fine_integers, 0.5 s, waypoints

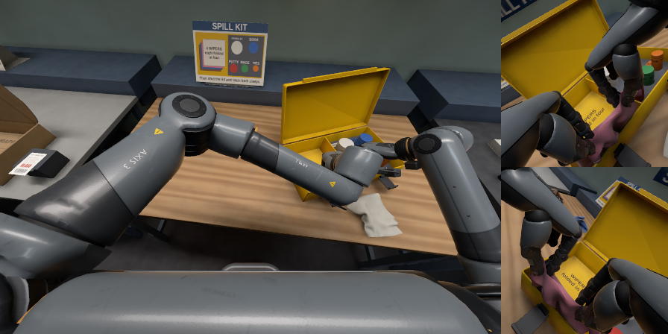R 447 -366 177, -14 10 -98, 84 54 -6, 0, tips 16 38 123, 24 53 126, 6 54 123, -14 43 56. L 421 -280 177, -6 -16 -99, -100 5 5, 0, tips 17 -36 124, 24 -53 126, 6 -53 124, -14 -43 56. Base. Head 0 55. Camera 122 0 658, 57 0 -82, 0 -100 0
44726,-36641,17655,-14367,-25986,-375,0,1618,3810,12335,2399,5310,12568,560,5414,12327,-1356,4275,5614,42132,-27964,17743,20641,-21604,1168,0,1705,-3650,12423,2399,-5307,12571,560,-5271,12446,-1355,-4275,5644,0,0,0,14,9612

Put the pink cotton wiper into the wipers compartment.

57654,-32850,7292,-14341,-25943,-344,0,1900,5387,11751,2292,4030,12049,560,5009,12098,-1354,4278,5606,55117,-23979,7292,20637,-21603,1112,0,1870,-5633,11718,2288,-3990,12138,560,-4541,12045,-1344,-4279,5636,-1,-1,-2,15,9608
